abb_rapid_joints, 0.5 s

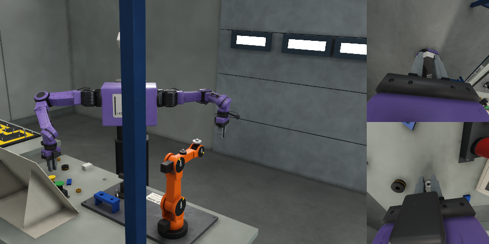R joints 102 106 53 126 -84 -85 -3, 316 -429 50, 0 0 -100, 78 -62 0, 18. L joints 97 128 90 123 -50 -119 -89, 245 550 215, 0 -1 -100, 82 -57 1, 26. Torso joints 747. Base. Camera 2165 109 925, -95 10 -31, 10 99 3
T_ROB_R: MoveAbsJ [102.2,106.2,52.6,126.0,-84.1,-84.7,-3.0], vmax, fine, tool0;
T_ROB_R: g_MoveTo 17.6;
T_ROB_L: MoveAbsJ [97.0,127.8,89.9,123.0,-49.8,-119.3,-89.3], vmax, fine, tool0;
T_ROB_L: g_MoveTo 25.5;
Set_torso [747.3];
Set_base [0.0,0.0,0.0];

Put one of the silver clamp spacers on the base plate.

T_ROB_R: MoveAbsJ [105.0,82.5,55.0,129.6,-76.2,-87.0,1.2], vmax, fine, tool0;
T_ROB_R: g_MoveTo 0.0;
T_ROB_L: MoveAbsJ [97.0,127.8,89.8,122.9,-49.8,-119.3,-89.4], vmax, fine, tool0;
